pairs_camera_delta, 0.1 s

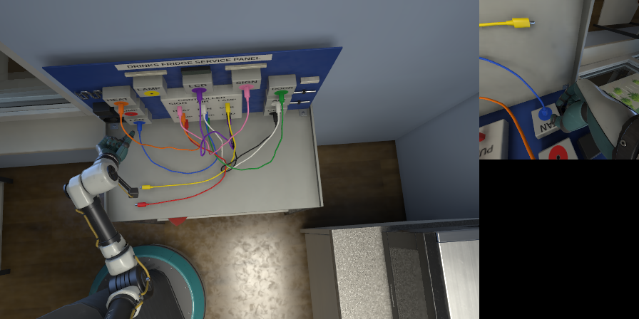R -341 -71 1193, 38 -76 52, -64 19 75, 10, tips 15 29 124, 15 65 125, 7 43 69, -10 41 62, -22 39 57. Base. Camera 1270, 0 -18 -98

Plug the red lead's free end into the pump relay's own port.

position x=-5 y=+33 z=-12 rotation rx=-3.9 ry=-4.8 rz=-6.3 grip=-1 thumb thumb_x=+0 thumb_y=+0 thumb_z=+0 index index_x=+0 index_y=-1 index_z=+0 middle middle_x=-1 middle_y=+0 middle_z=+1 ring ring_x=+0 ring_y=-1 ring_z=+3 little little_x=+0 little_y=+0 little_z=+2 | base forward=+0 left=+0 turn_left=+0.0
